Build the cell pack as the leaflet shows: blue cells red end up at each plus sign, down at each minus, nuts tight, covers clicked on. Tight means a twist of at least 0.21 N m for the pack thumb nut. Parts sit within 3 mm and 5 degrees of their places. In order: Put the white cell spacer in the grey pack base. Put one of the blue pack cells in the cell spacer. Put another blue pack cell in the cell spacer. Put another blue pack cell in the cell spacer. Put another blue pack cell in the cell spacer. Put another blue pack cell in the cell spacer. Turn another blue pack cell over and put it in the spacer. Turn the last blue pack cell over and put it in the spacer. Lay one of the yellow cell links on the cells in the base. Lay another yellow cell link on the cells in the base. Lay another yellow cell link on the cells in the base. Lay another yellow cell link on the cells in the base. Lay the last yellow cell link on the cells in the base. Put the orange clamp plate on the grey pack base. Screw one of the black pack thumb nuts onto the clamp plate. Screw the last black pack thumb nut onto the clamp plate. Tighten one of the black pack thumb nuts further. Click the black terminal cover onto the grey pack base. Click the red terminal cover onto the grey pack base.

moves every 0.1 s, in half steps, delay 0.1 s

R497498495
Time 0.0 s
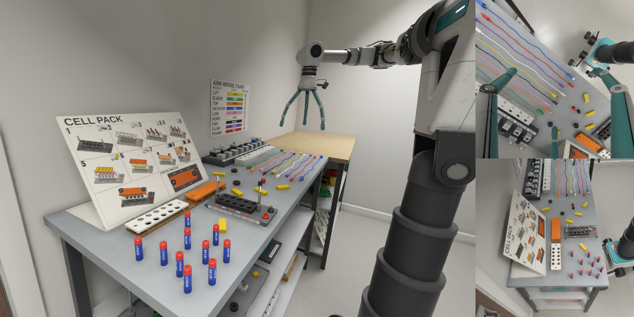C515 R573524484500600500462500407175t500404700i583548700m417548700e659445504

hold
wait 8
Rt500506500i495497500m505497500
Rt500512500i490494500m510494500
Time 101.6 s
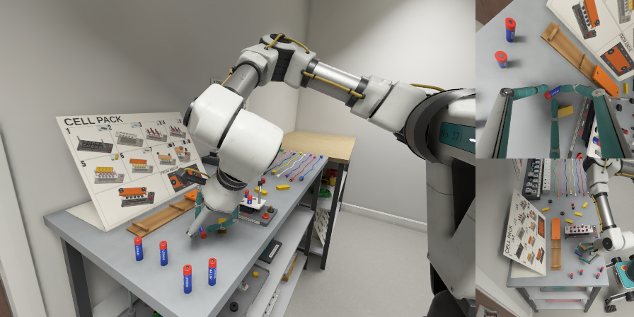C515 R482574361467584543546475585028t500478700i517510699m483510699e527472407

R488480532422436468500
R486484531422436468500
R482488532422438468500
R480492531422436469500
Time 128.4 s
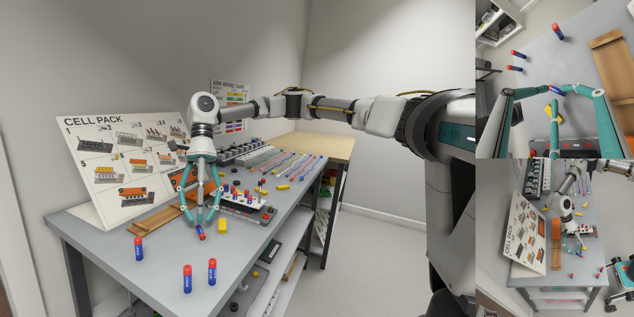C515 R480571365513581443480558579028t500480700i518510700m482510699e551506445

R492514506455466482500
R497512501474480490500
hold
hold
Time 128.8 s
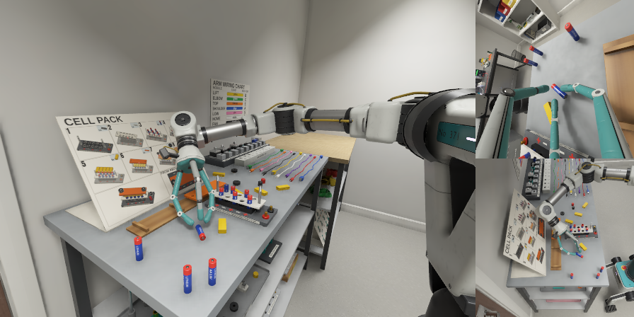C515 R480572366528567432475574563028t500480700i518510700m482510699e546514440

hold
hold
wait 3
R499508497502498501500
R499520497501496503500
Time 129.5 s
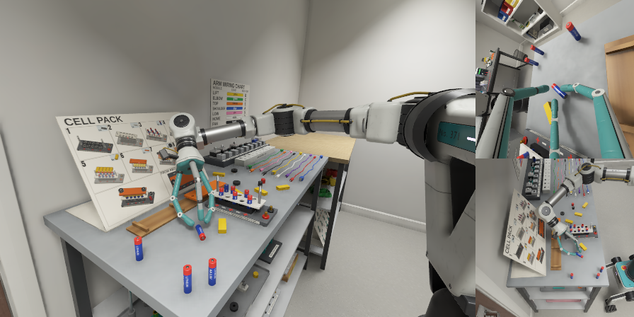C515 R480573365529567431475574562028t500480700i518510700m482510699e545515440

R499528497
R501528496
R501518496500498500500
hold
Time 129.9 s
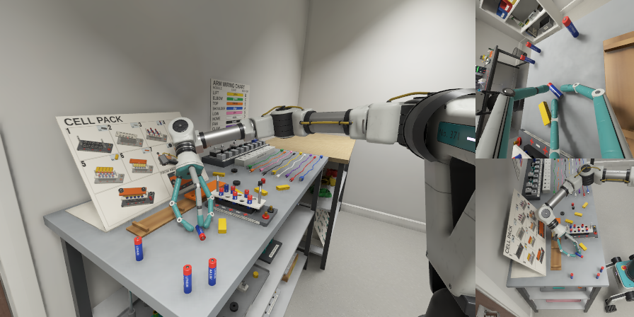C515 R480577366530567432473574562028t500480700i518510700m482510699e544517439

hold
hold
Rt500503500i498500500m503500500
Rt500505500i496498500m504499500
Rt500505500m504499500
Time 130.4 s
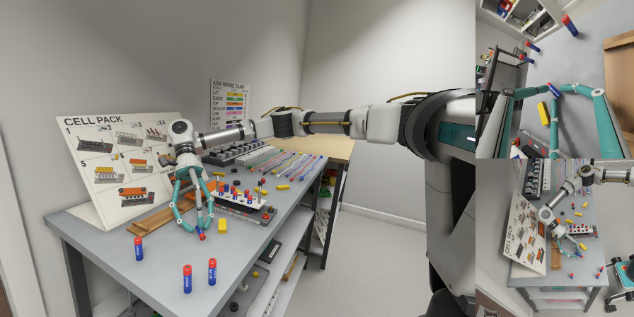C515 R480577365530567432473574561024t500482700i516509699m483508699e544518438

Rt500504500i496499500m504499500
Ri498500500m502500500
Rt500504499i495497499m505498499
Ri495497498
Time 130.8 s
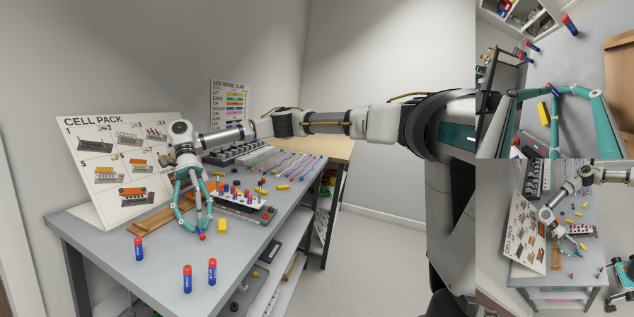C515 R480578365530567432473574561016t500487700i513507699m487507699e544518438

Rt500504499i495497499m505497499
Rt500498501i499501501m501500501
hold
Rm502501500
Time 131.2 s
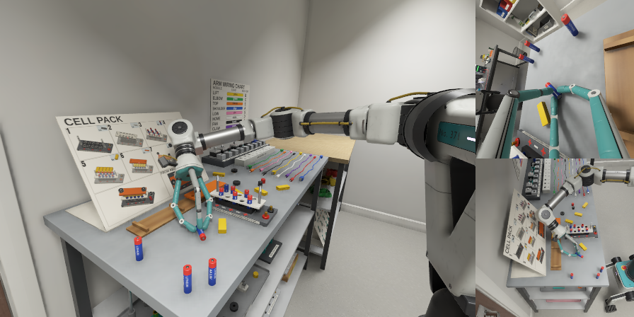C515 R480578365530567432473574561012t500490699i512505700m488506700e544518438

hold
Ri498501499m503500499
R501488496506500502500
R504472495513500506500e501466504
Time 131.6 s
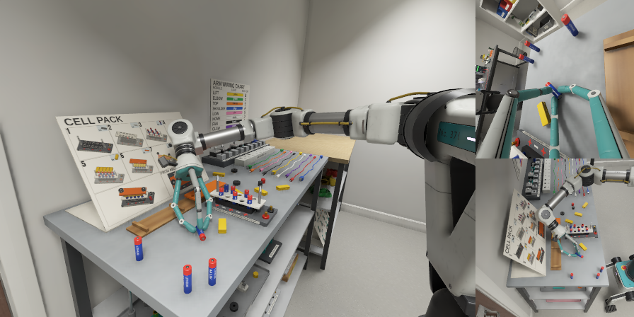C515 R480578365530567432473574561014t500487700i512507700m488507700e544518438

R505458489529500513500i497500499e502436507
R510454482548500521500e503406505
R511458476565500528500i497499499m503499499e495384494
R513464473575500534500
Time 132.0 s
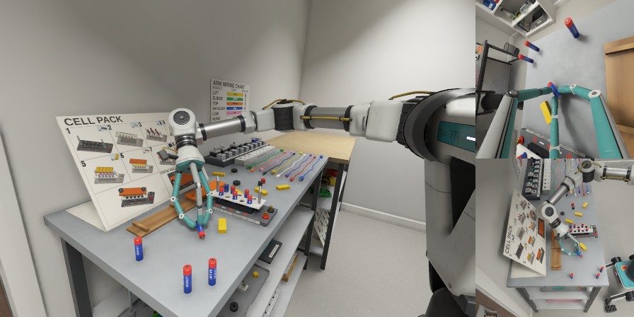C515 R480574365526577441469564570014t500487700i512508700m488507700e544509439

R513470471579500537500i497499499
R514474469581500537500i496499499m504499499
R514478469581500537500
R512484468581500536500i496498499
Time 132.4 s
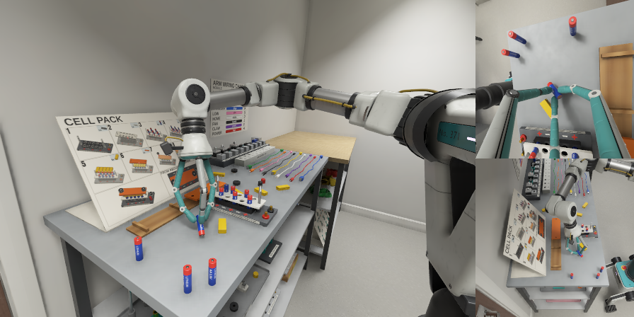C515 R481570363509597479461523589014t500487700i512507700m488507700e542489435

R513490471581500536500
R513494471581500536500
R513500471581500537500
R511506472577500536500i495499499e441438310
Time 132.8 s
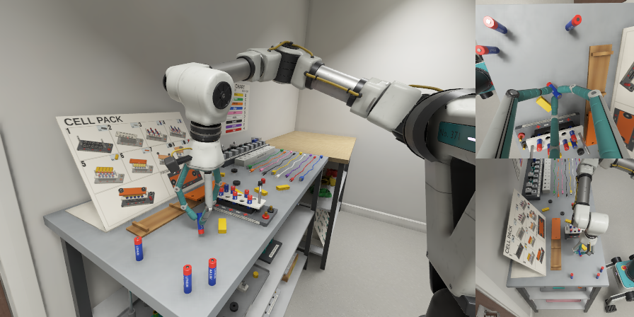C515 R481569362490597523461475588014t500487700i512506700m488506700e533470416

R509516478566500531500
R507524483548500521500m504500499
R505524491527500513500
R503516497i495500499m505500499
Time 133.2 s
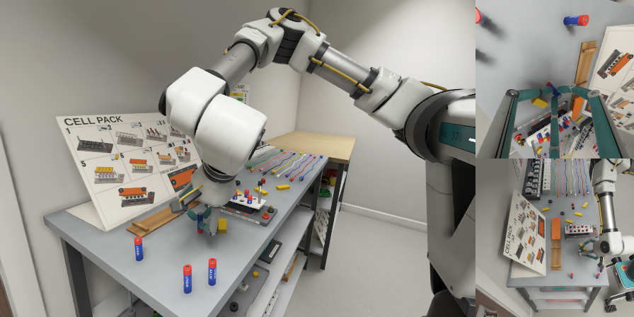C515 R482570360475578557468437571013t500487700i512506700m488506700e525462388

R503508499
Ri495500498m505500498
Ri495499498m505499498
hold
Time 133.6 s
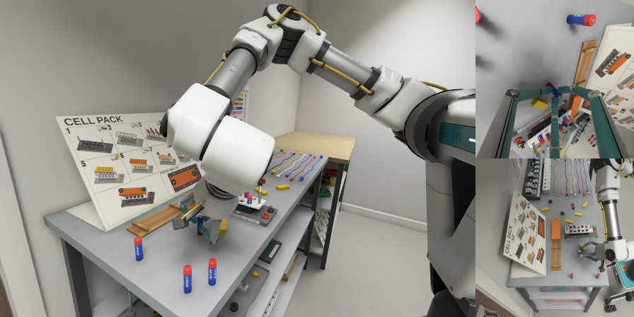C515 R482572360473574561470433568014t500487700i512507700m488508700e523463383

Rt500497500i497500499m503500499
Rt500492500i503503499m498502499
Ri504503499m497503499
Ri504503499m496502499
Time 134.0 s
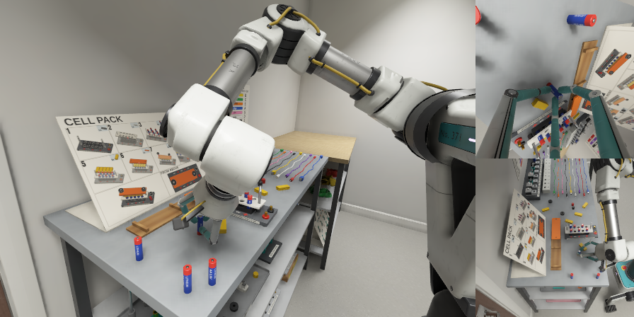C515 R482572360473574561470433568018t500483700i512508699m488508699e523464383

Ri503501501m496501501
Ri502500501
hold
hold
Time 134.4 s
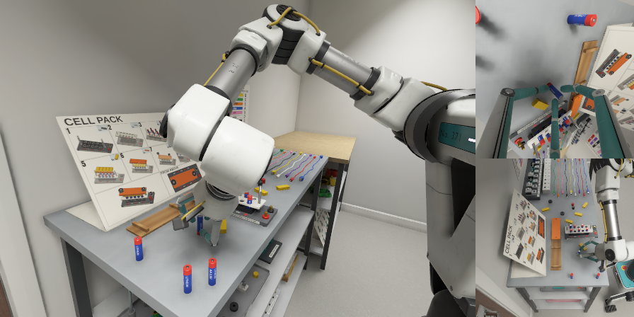C515 R482572360473574561470433568028t500479700i517511699m483510699e523464383

R499494502488494492500
R498490508474488484500
R495484517453478471500
R495480524439472460500
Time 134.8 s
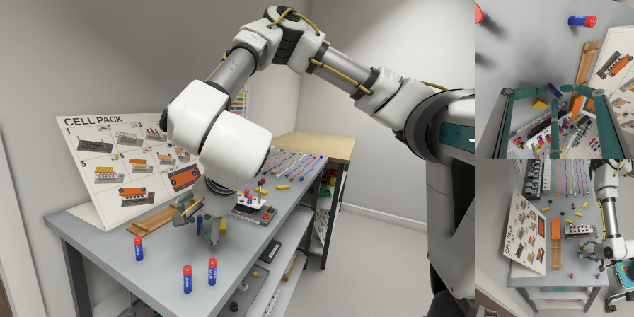C515 R482572360474578557466438570028t500479700i517510699m483510700e524463388

R491480529430466455500
R489482528428466455500
R489484524438472462500
R491488516452478473500
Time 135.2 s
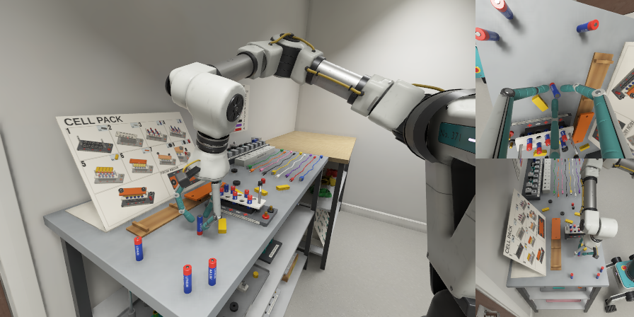C515 R481570362488597522443475579028t500479700i517510699m483510700e534470417

R494492506472486483500
hold
hold
hold
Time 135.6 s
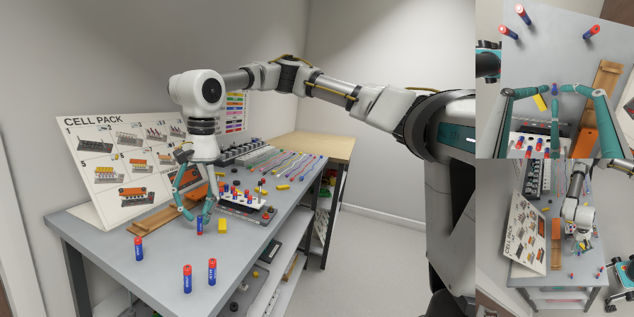C515 R481569363500600500434500575028t500479700i517510699m483510700e539479428

hold
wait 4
R501498496
R500498494
hold
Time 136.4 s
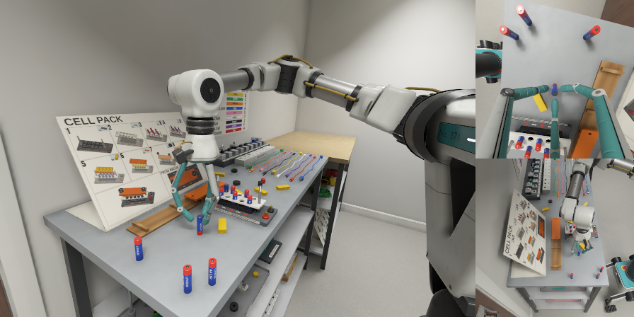C515 R481569363500600500434500575028t500479700i517510699m483510700e539479428

hold
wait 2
Rt500506500i496497500m504497500
hold
Rt500506500i496497500m504497500
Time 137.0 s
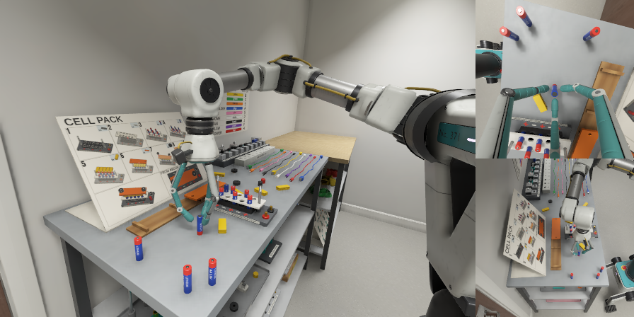C515 R481569363500600500434500575022t500483700i515509699m485509700e538479428

Rt500506500i496498500m504497500
Rt500506500i496498500m504498500
Rt500506500i496498500m505498500
Rt500503499i497498499m503498499
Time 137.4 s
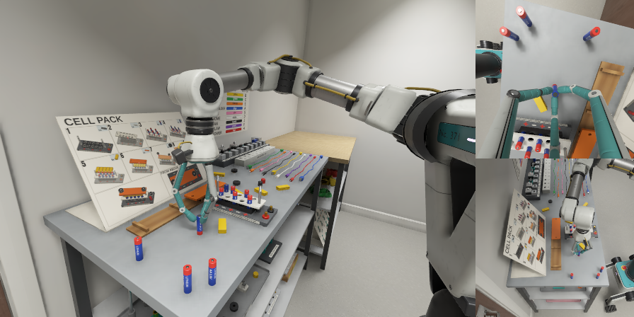C515 R481569363500600500434500575012t500489700i512507700m488506700e538479428

Rt500507497i491494496m510494496
Rt500512495i484490493m516490493
Rt500514494i482490492m518490492
Rt500513495
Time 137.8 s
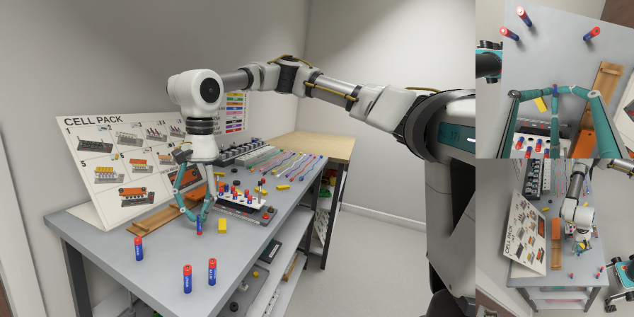C515 R481569363500600500434500575009t500491699i510506699m490506700e538479428

Rt500512495m518490492
hold
hold
R501476498
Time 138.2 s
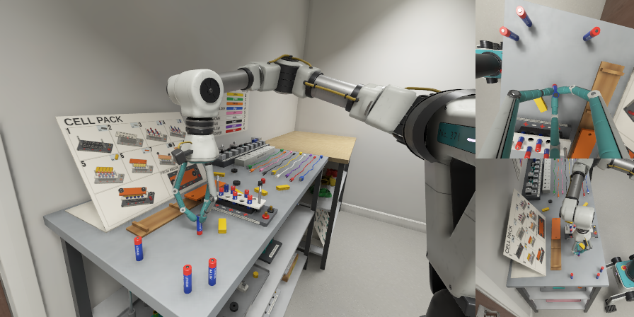C515 R481569363500600500434500575008t500492699i510506699m490506699e538479428

R504454501500498500500e512478502
R521430515500494500500
R542420532500488500500
R566422556500482500500
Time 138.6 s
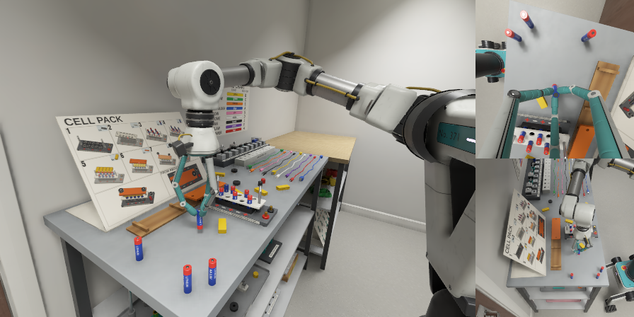C515 R481564363500600500433500574008t500492699i510506699m490506699e540476428

R584432572500476500500
R597448584501472498500e607496581
R604462589501470498500e614504579
R606476591501470498500e621514577
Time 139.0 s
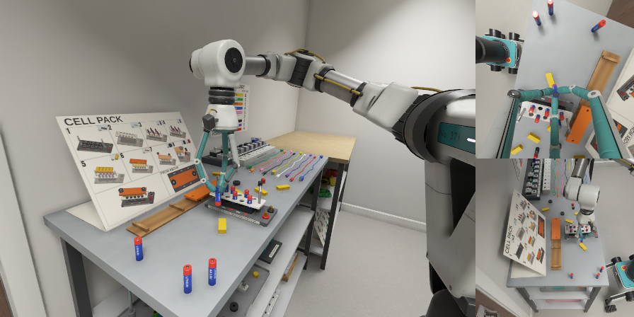C515 R493553374499600500425499566008t500492699i510506699m490506699e554473439

R604490589501470498500e622526573
R591508578501474498500e608538563
R575522563501478498500e590538549
R547534538501486498500
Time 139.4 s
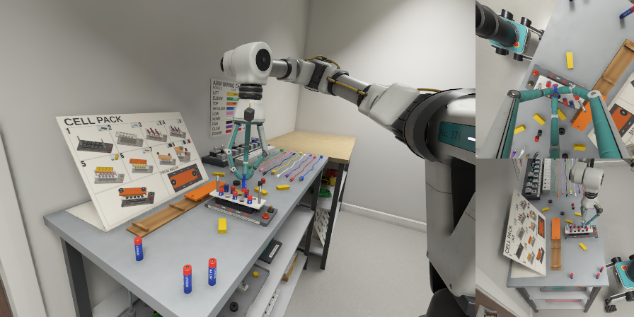C515 R511551390499600499414500552008t500492699i510506699m490506699e577477452

R526538518
R510528503
R503516499
Rt500511496
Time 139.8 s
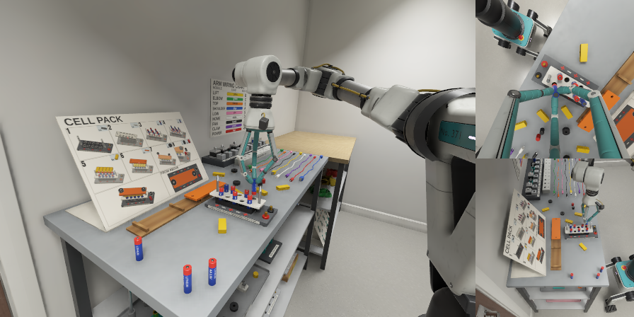C515 R515556394500600499412500548008t500492699i510506699m490506699e580480454

hold
hold
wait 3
R501498496502500501500
R502498494503500503500
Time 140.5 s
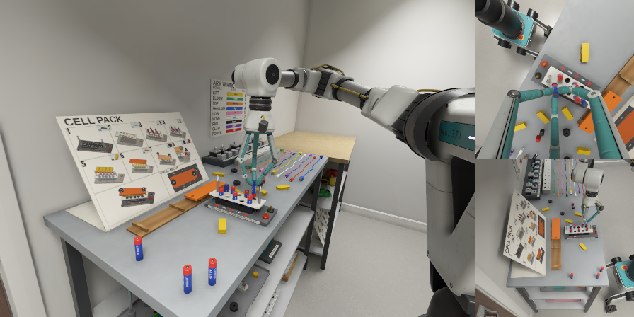C515 R515557394500600500412500548008t500492699i510506699m490506699e580480454

R504498495505500504500i482490492m519490491
R504500493506500506500
R506500494506500506500
R504500493506498506500
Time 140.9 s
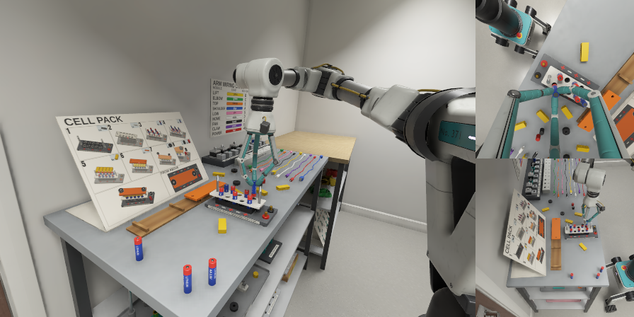C515 R516558393497600503412496548008t500492699i510506699m490506699e580480454

R504500493506500506500
R504500495507500504500
R504502495505500504500
R504506495
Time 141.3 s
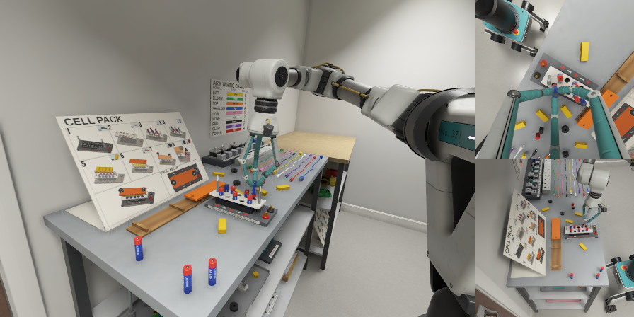C515 R516558393495600506412493547008t500492699i510506699m490506699e579479454

R503510497
R503512497
R501512498
R501512496
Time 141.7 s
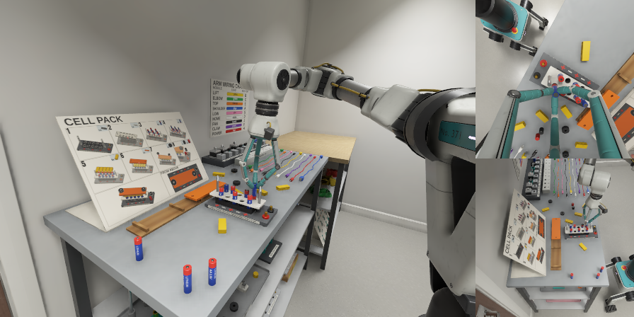C515 R516560393494600507412492547008t500492699i510506699m490506699e579479454

R501512496
R501512496
R501512498
R501512498
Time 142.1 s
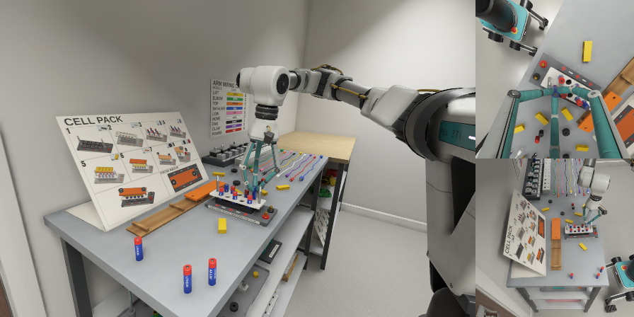C515 R516562393494600506412492547008t500492699i510506699m490506699e578481454

R501512498
R501514498
R501510496t500510497m519491492
R501506496
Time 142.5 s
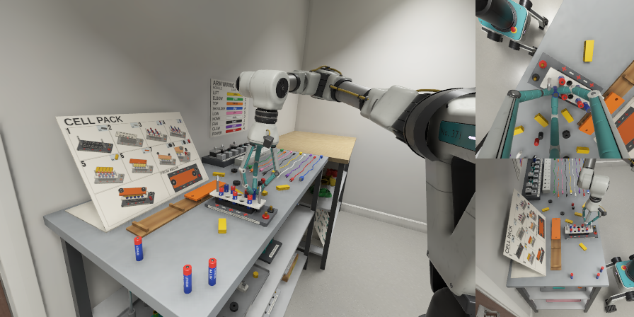C515 R516564393494600507412492547008t500492699i510506699m490506699e578481454

hold
hold
R501498498
hold
hold
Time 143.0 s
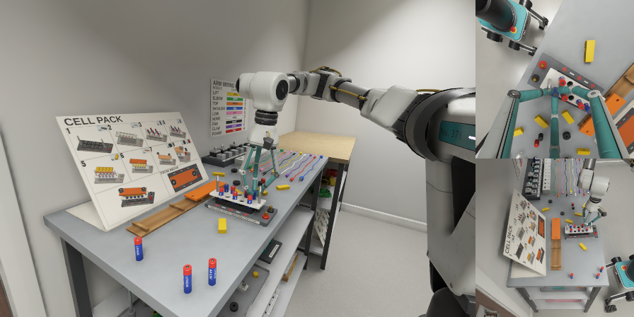C515 R516565393494600506412492547008t500491699i510506699m490506699e578482454

hold
Rt500506498i490496496m510495496
Rt500501500i500500501m500500501
Rt500499500i501500500m499500500
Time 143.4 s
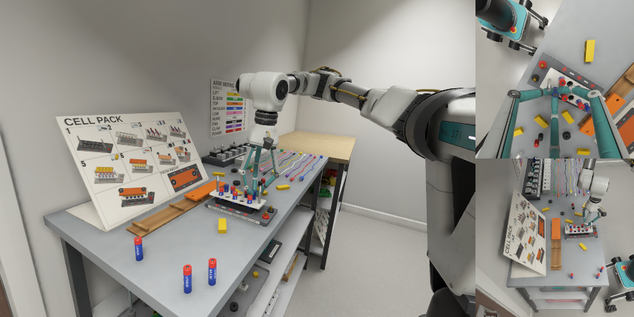C515 R516565393494600506412492547009t500491699i510506699m490506699e578482454

Rt500498500i501500500m499501500
Rt500498500i501501499m499501499
Rt500497500i502501500m498501500
Ri502501500m498501500
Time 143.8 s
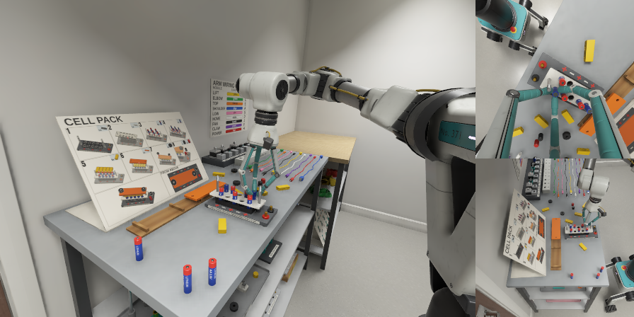C515 R516565393494600506412492547015t500488699i513507699m487507699e578482454

Rt500497500
Rt500497500
hold
hold
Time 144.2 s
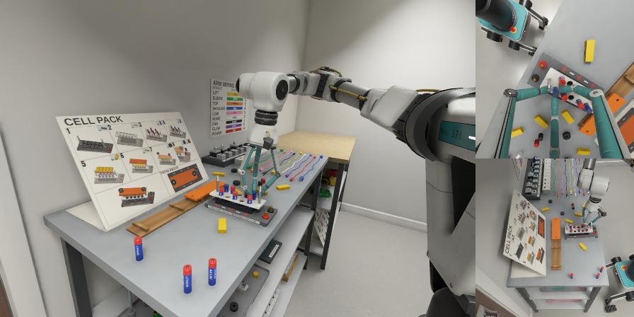C515 R516565393494600506412492547019t500484699i514508699m486508700e578482454

hold
hold
R501470496t500495500i504502500m496502500e514486502
R502440494e514474496
R498408480503500503500t500497500i503502500m497502500e506456487
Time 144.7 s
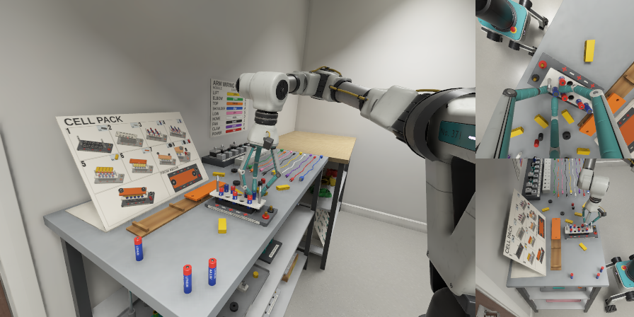C515 R516565393494600506412492547022t500482699i515508699m485509700e578482454

R492394458506502508500e487446475
R480410416510504516500e451432456
R468436379512508523500e416420428
R461472350515508528500e383418399
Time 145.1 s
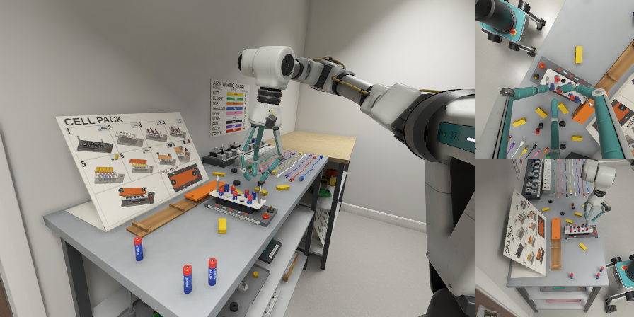C515 R514548386489599510414486548029t500479699i518510700m482510700e572469447

R456498336518510531500e366418373
R458518332518510531500e359428348
R460532333517508533500e363438326
R459542335515508532500e372454306
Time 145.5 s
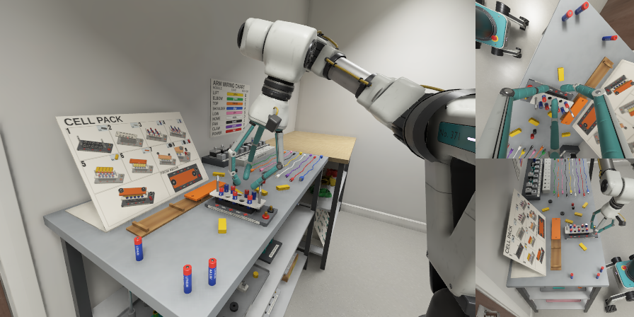C515 R507547365476595519419470550029t500479699i518510700m482510700e555459431

R458550338515508532500
R462554346514508529500
R465556362513506527500
R474550394510504522500
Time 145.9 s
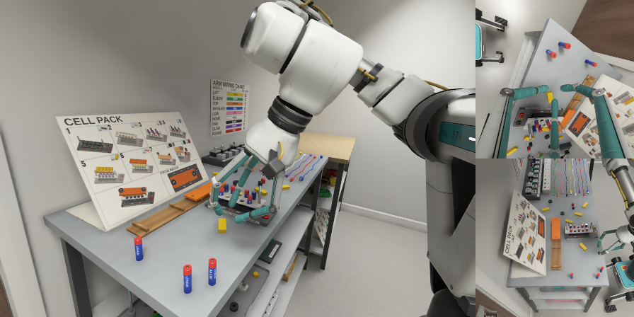C515 R497555337461587531429450550029t500479699i518510700m482510700e531453389

R484540430505502516500
R492526464
R498512485501500504500
hold
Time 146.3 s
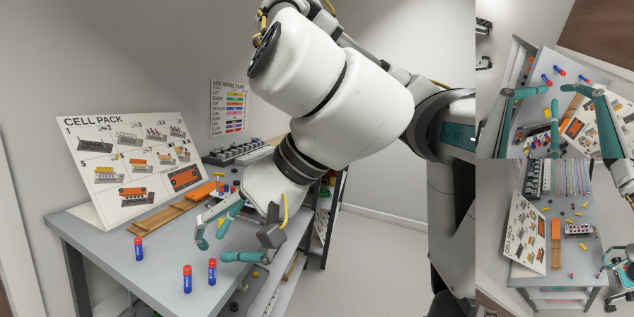C515 R494561326454582535435442549029t500479699i518510700m482510700e527455376

hold
hold
hold
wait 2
R500518500
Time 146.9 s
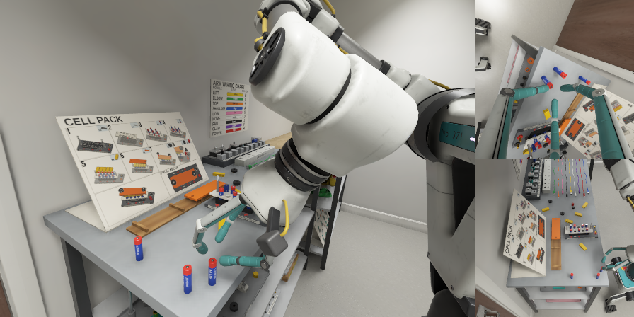C515 R494562326454582535435442549029t500479699i518510700m482510700e526455376

R500538500
R500556500e481526486
R501556498498500499500e481530486
R501538498e488520490
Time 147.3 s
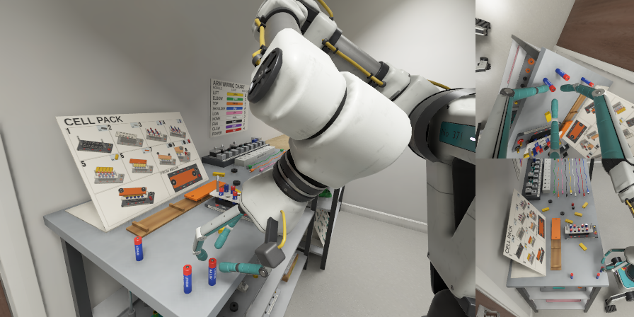C515 R494566326454582535435442549029t500479699i518510700m482510700e525458374

R501520496
R501506498
hold
hold
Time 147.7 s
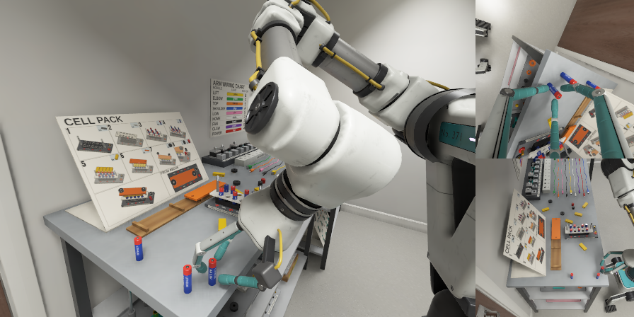C515 R494571326454582534435443550029t500479699i518510700m482510700e523460373

Rt500503500i498499500m503498500
Rt500505500i496498500m505497500
Rt500505500i496498500
Rt500505500i496497500m504498500
Rt500502499i497498499m504498499
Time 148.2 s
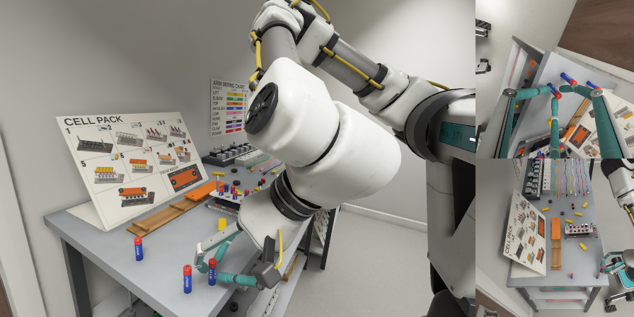C515 R494571326454582534435443550019t500484699i514508699m487508700e523460373

Rt500504499i494497498m506496498
Rm506497498
hold
Rt500501500
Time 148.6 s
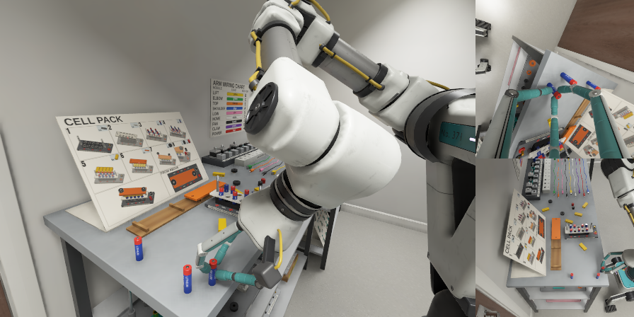C515 R494571326454582534435443550012t500489698i512506699m489505699e523460373

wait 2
R499486502497500495500
R498474508491500487500
R490468520479500473500
R486474533469500457500
